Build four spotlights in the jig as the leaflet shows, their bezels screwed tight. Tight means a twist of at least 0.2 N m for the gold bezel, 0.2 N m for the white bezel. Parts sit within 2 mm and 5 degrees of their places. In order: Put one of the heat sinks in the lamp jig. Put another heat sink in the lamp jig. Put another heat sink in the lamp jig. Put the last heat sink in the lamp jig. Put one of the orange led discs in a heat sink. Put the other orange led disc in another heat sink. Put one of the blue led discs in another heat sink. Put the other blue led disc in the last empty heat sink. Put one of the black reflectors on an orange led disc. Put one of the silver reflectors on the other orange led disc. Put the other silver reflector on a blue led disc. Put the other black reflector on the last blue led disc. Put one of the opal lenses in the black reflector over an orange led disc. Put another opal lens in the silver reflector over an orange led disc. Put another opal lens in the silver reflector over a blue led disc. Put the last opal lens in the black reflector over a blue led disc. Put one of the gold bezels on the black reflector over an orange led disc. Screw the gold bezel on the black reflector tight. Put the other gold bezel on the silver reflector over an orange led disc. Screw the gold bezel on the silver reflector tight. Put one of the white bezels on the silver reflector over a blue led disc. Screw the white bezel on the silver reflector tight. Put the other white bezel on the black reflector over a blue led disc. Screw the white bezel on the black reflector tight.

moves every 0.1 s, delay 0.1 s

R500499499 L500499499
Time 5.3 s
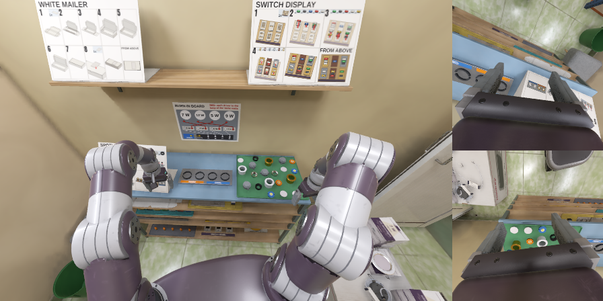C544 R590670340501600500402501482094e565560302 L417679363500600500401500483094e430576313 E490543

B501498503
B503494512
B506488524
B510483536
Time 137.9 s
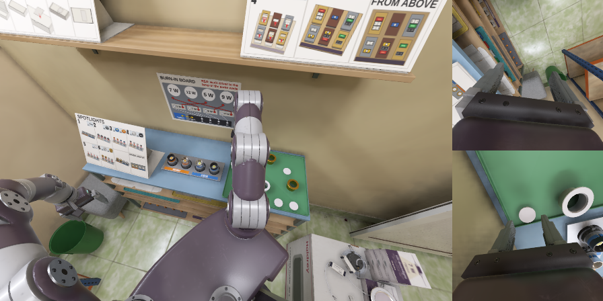C553 R519693397500600500470500405055e517582353 L358677300500600500426500433094e396575264 E458553

hold
R500499499
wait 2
R500503499
R499509500
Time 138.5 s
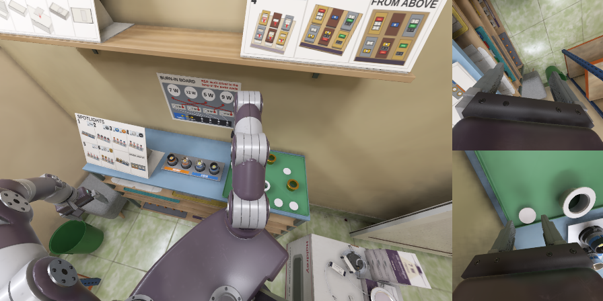C553 R519693398500600500470500405055e517582353 L358677300500600500426500433094e396575264 E458553

R499515500500500499500
R499518500
R499517499
R500514499
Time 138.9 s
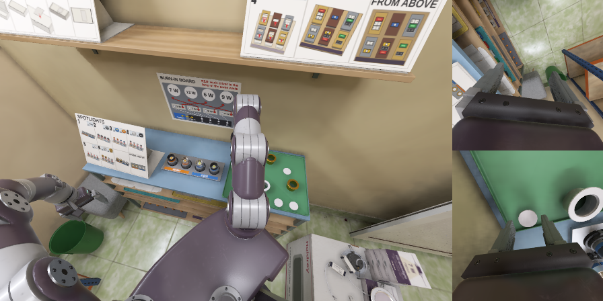C553 R519699398501600499470499405055e517587355 L358677300500600500426500433094e396575264 E458553

R500510499
R500505499501500500481
R500501499
hold
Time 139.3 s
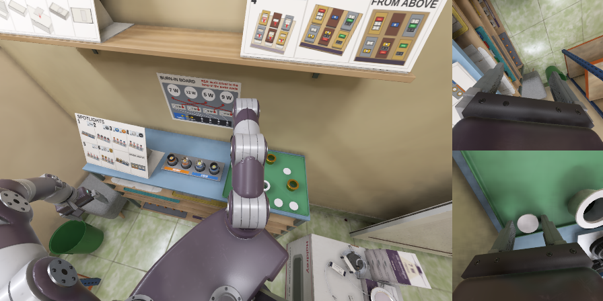C553 R519704398501600500470500405042e517591356 L358677300500600500426500433094e396575264 E458553

hold
R500498499
R500492499
R499483498
R494472497500502500500
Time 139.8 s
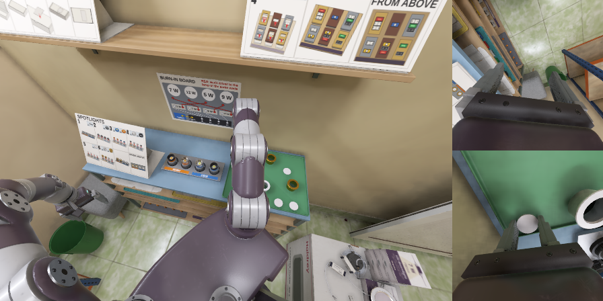C553 R519703398501600500470500405041e517590356 L358677300500600500426500433094e396575264 E458553

R487466496500504500500
R477467495500507500500
R467473493499510500500
R456480491499511500500
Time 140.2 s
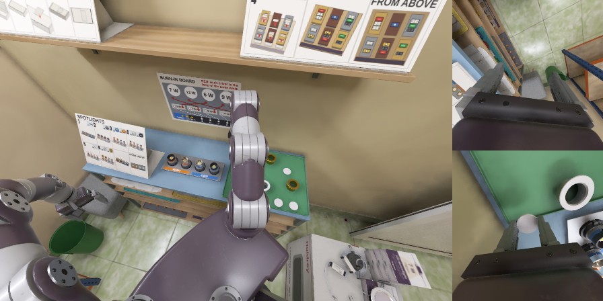C553 R512690397501600501463501407041e511578351 L358677300500600500426500433094e396575264 E458553

R447486489499512500500
R441492487500512501500
R438495487500511501500
R437497487500511501500
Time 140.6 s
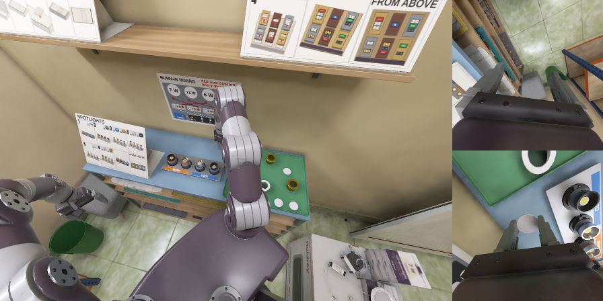C553 R493685393501600500449501414041e501576348 L358677300500600500426500433094e396575264 E458553

R436497487500511501500
R436497486500511501500
R436497486500511501500
R436498486500511500500
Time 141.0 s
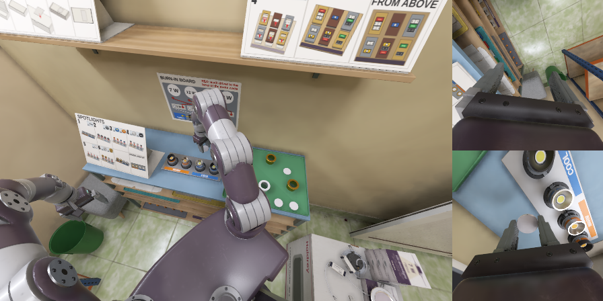C553 R464684388501600500435501424041e482578343 L358677300500600500426500433094e396574264 E458553

R437498487500512501500
R440498488500512501500
R445497488500511501500
R453498490500511501500
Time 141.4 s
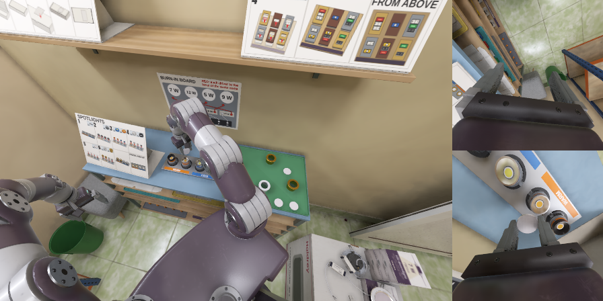C553 R441683384501600500424501435041e472582340 L358677300500600500426500433094e396574264 E458553

R461500491500511501500
R472502493500510501500
R481503496500507501500
R489504498500504501500
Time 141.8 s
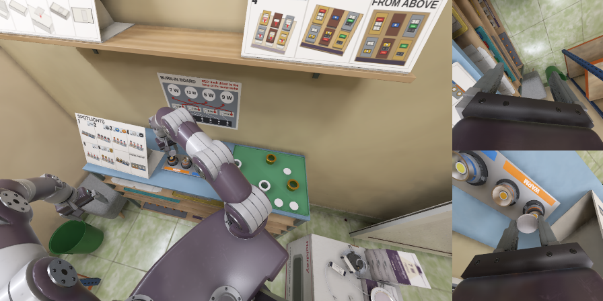C553 R424683381501600500415501447041e464589337 L358677300500600500426500433094e396574264 E458553

R495504498500502500500
R499506498
R500507499
R501505499
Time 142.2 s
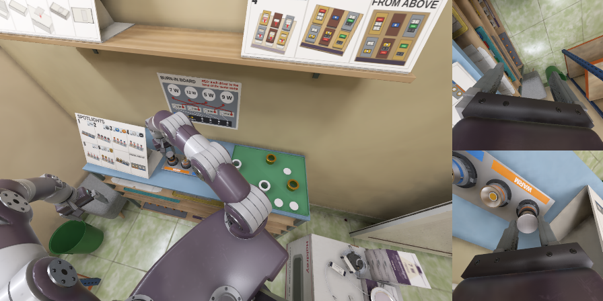C553 R421685380501600500413501451041e462593337 L358677300500600500426500433094e396574264 E458553

R501503499
hold
hold
hold
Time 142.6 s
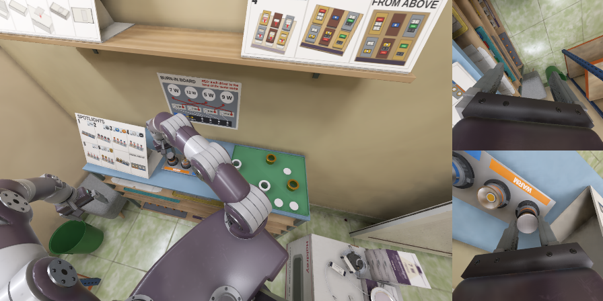C553 R421687380501600500413501451041e461594337 L358677300500600500426500433094e396574264 E458553

hold
hold
R502499500
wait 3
R501502500
R502505501
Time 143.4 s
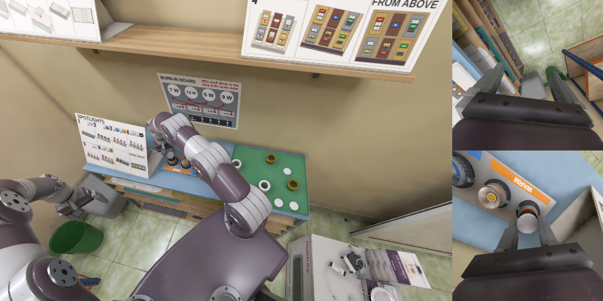C553 R421687380501600500413500451041e462595337 L358677300500600500426500433094e396574264 E458553

R502505501
R501503500501500501500
R500503499
R500502499
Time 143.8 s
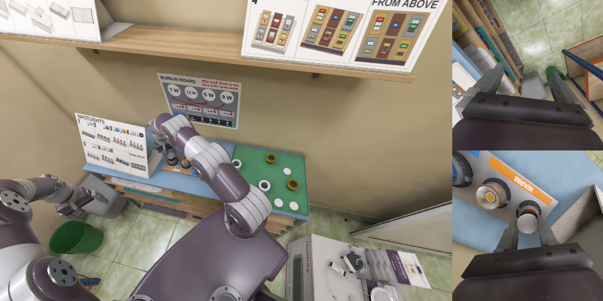C553 R422690381500600500413500451041e462596337 L358677300500600500426500433094e396574264 E458553

R501501499
hold
hold
hold
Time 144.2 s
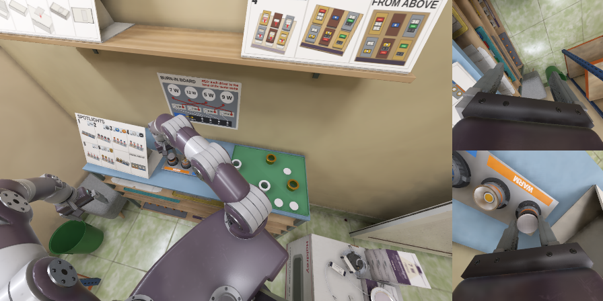C553 R421690381500600500413500451041e462596338 L358677300500600500426500433094e396574264 E458553

R501499499
R501498499
hold
R500498499500500500514
hold
R501499500
hold
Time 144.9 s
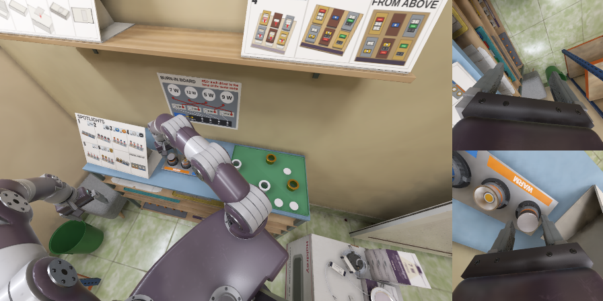C553 R421690381500600500413500451055e461596337 L358677300500600500426500433094e396574264 E458553

R501498499
R501494499
R502489499
R506488497500502500500
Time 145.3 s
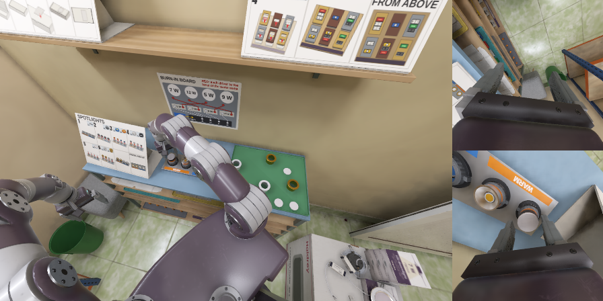C553 R421689381500600500413500451055e462595337 L358677300500600500426500433094e396574264 E458553

R513491493500503500500
R523493489500505500500
R533495485500507500500
R544496481500507499500
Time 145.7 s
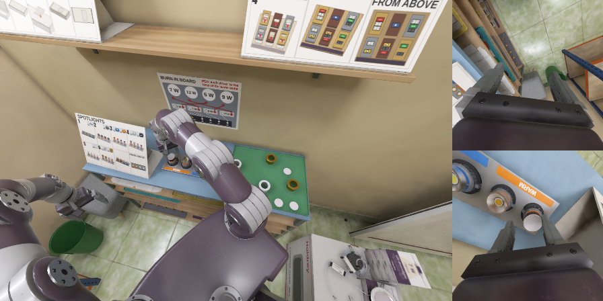C553 R426686378500600500411500454055e464588336 L358677300500600500426500433094e396574264 E458553

R552497478499507499500
R558498475499507499500
R561499473500508500500
R562499473500508499500
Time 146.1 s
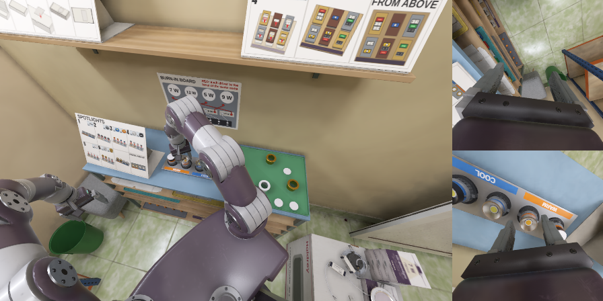C553 R446685370500600500407500464055e474575334 L358677300500600500426500433094e396574264 E458553

R563499473499507499500
R563500473499507499500
R563500472500508499500
R563499472500508499500
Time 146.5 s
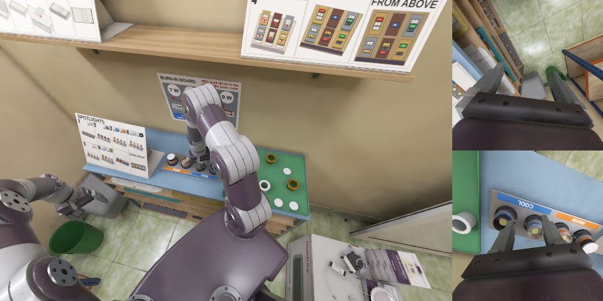C553 R472685359500600500403500474055e487565332 L358677300500600500426500433094e396575264 E458553

R562499472499507499500
R562500472499507499500
R562500473499507499500
R562500473500507499500
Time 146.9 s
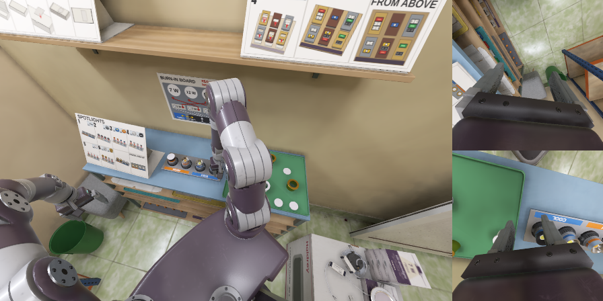C553 R497685347500600500401500484055e502560330 L358677300500600500426500433094e396575265 E458553

R562500472500507499500
R562499472499508500500
R562497475499508500500
R562497476500507499500
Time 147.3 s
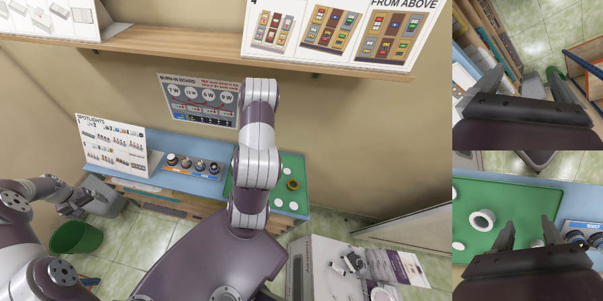C553 R526686334499600500400499497055e528559328 L358677301500600500426500433094e396575265 E458553

R562497476500507498500
R560496476499507498500
R556497478499508498500
R549498481499508498500
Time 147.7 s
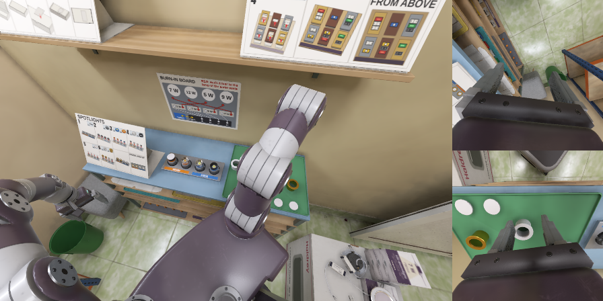C553 R550686323499600500400499507055e548560317 L358677301500600500426500433094e395575265 E458553

R541500485499507498500
R531502489499506499500
R522504492499505499500
R514506495
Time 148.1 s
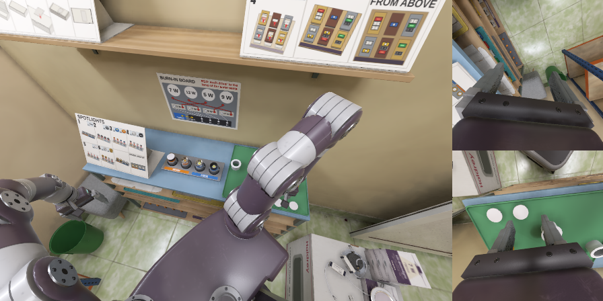C553 R564687317499600500401499517055e559561313 L358677301500600500426500433094e395575265 E458553

R508506498500501499500
R503506499
R501507499
R501505500
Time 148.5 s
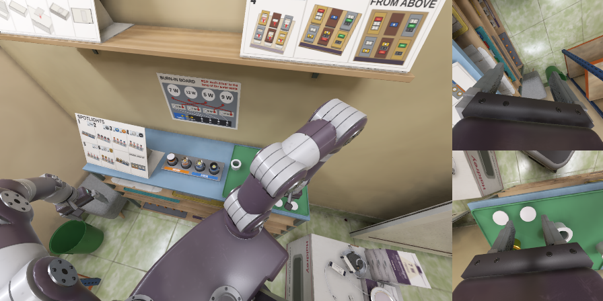C553 R567691316500600500402500518055e559565312 L358677301500600500426500433094e395575265 E458553

R501502500
R501500499
R500500499
hold
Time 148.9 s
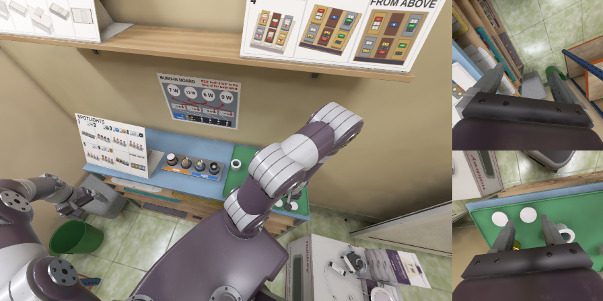C553 R567692316500600500402500518055e559566312 L358677301500600500426500433094e395575265 E458553

hold
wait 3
R499499499
hold
hold
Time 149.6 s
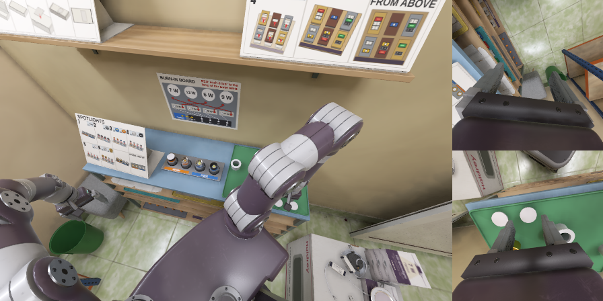C553 R567692316500600500402500518055e559566312 L358677301500600500426500433094e395575265 E458553

hold
R499505499
R499511500
R500516501
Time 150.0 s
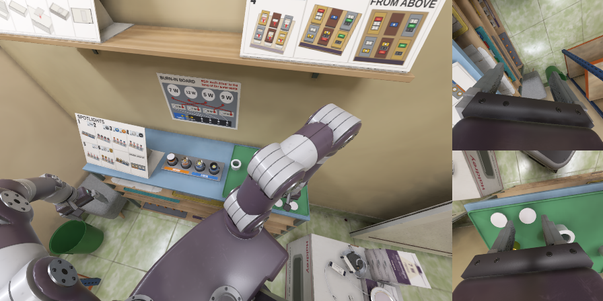C553 R566694316500600500402500518055e559568312 L358677301500600500426500433094e395575265 E458553

R500519500
R500519499
R500516499
R500510499
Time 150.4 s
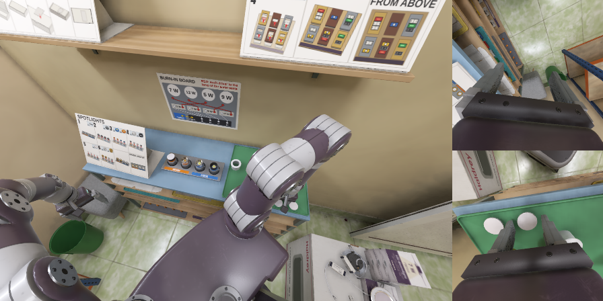C553 R566702317500600500402500518055e559575312 L358677301500600500426500433094e395575265 E458553

R500506499501500500481
hold
hold
hold
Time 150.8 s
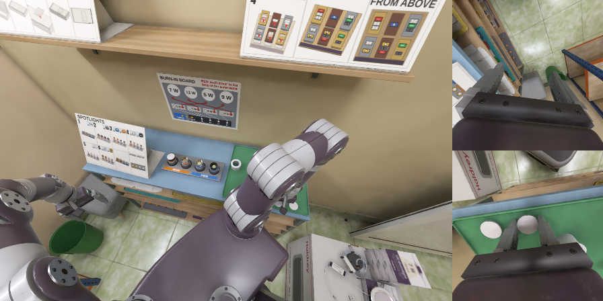C553 R566704317500600500402500518042e559578312 L358677301500600500426500433094e395575265 E458553

R500498500
R500492500
R499484500
R494474501
R488467504
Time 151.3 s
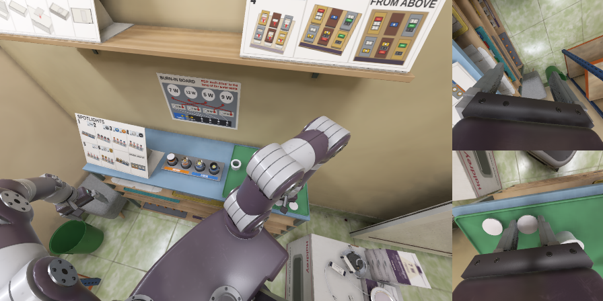C553 R566700317500600501402500518042e558572312 L358677301500600500426500433094e395575265 E458553

R477468509
R466475514
R455483519
R446489522500500501500
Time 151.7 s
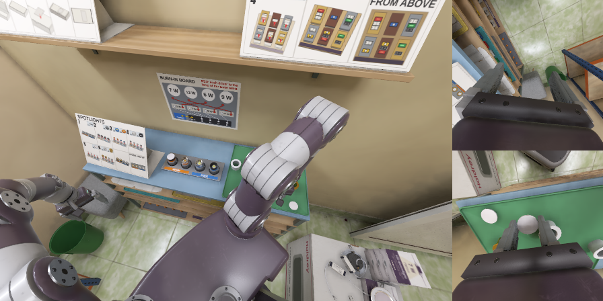C553 R558688321501600500402501518042e550562315 L358677301500600500426500433094e395575265 E458553

R440494524
R436498525
R435501525
R437502525501500501500e452502525 Le500499500
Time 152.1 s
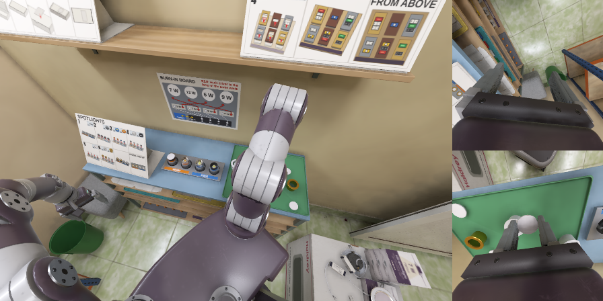C553 R534684333501600499402501519042e529559321 L358677301500600500426500433094e396575265 E458553

R438503524
R435501524e453505513 Le500499500
R433498528
R434497528
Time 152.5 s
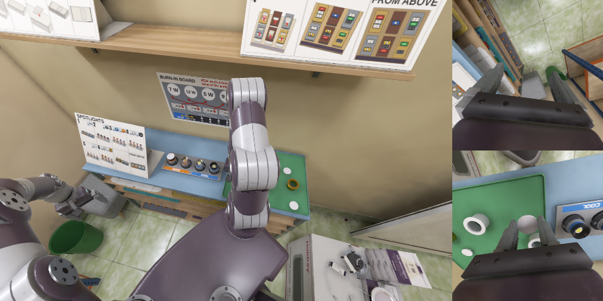C553 R508684344501600500402501519042e509559328 L358676300500600500426500433094e396574265 E458553

R434498528
R435498528
R435498528
R436498528500500501500
